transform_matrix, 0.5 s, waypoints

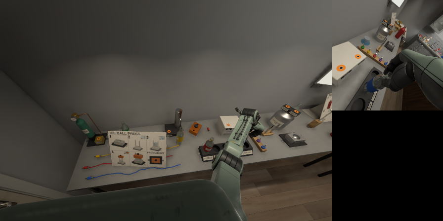R 678 487 252, 0 0 -100, 100 2 0, 15, tips 20 39 149, 28 72 150, 6 74 150, -16 68 146. Base. Head 83 46. Camera 41 81 982, 8 69 -72, 99 -12 0
matrix: -0.016 1.000 -0.003 0.678 1.000 0.016 -0.003 0.487 -0.003 -0.003 -1.000 0.252; gripper: 0.015; thumb: 0.020 0.039 0.149; index: 0.028 0.072 0.150; middle: 0.006 0.074 0.150; ring: -0.016 0.068 0.146
base: 0.000 0.000 0.000
head: 1.450 0.807

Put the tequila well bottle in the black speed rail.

matrix: -0.016 1.000 -0.002 0.677 1.000 0.016 -0.002 0.487 -0.002 -0.002 -1.000 0.227; gripper: 0.000; thumb: 0.022 0.064 0.140; index: 0.027 0.058 0.145; middle: 0.006 0.063 0.145
